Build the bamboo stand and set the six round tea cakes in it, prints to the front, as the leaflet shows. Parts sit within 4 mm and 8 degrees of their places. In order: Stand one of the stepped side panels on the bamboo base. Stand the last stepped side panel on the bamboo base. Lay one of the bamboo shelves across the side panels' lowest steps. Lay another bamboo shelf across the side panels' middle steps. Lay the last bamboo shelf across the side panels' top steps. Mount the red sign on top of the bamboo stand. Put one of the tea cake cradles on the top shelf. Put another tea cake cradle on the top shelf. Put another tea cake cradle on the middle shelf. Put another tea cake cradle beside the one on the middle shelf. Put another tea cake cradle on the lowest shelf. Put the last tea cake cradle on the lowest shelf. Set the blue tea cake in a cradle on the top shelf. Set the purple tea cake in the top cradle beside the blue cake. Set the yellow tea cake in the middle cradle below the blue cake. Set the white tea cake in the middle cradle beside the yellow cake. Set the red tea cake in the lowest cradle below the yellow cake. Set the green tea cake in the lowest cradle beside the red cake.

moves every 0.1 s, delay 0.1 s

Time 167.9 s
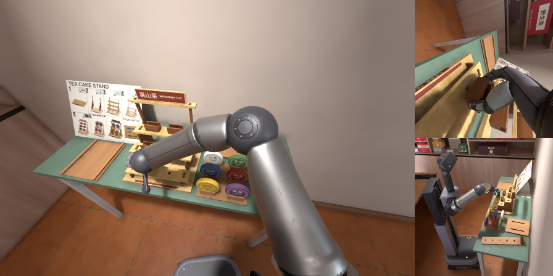C544 R437613330508586549401500517053t512508604i519574605m505574605r491537547e520537298 E495545

R502503499
R500505499
R499506499
R499506499
R500508499
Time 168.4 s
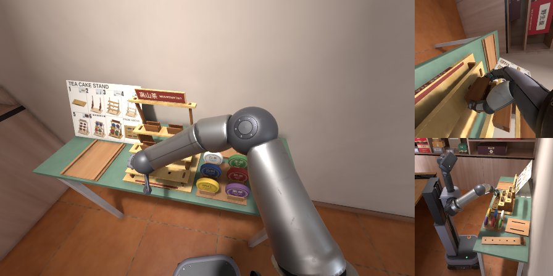C544 R437614330508587549401500517053t511508604i519574605m505574605r491537547e521538298 E495545

R500510499
R500510500
R500500501
Rt508540488i500480498m501480496
R500500501
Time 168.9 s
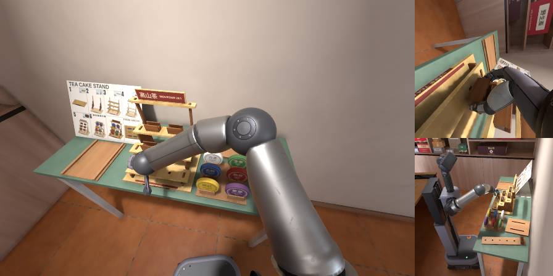C544 R437615330508587549401500517053t509508604i518573605m505574605r491537547e520538299 E495545

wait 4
R500500499
R500499499
R500499499501499500500t507540488m499480496
R499499499502498500500
R499501499
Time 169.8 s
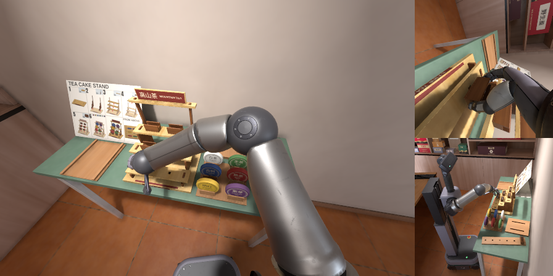C544 R437614330508587549401500516054t512508604i520574605m506574605r491537547e521537298 E495545

R499504499
R500506500
R500508500
R500507500
R500505499
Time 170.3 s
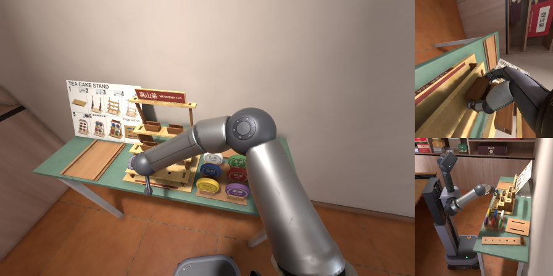C544 R437616330508586550401500515054t514508604i519574605m505574605r491537547e520539298 E495545

Rt502540488
R500503500
hold
hold
Rt502527495i499486499m500487498
R500501500t500507500i500497500m500497500
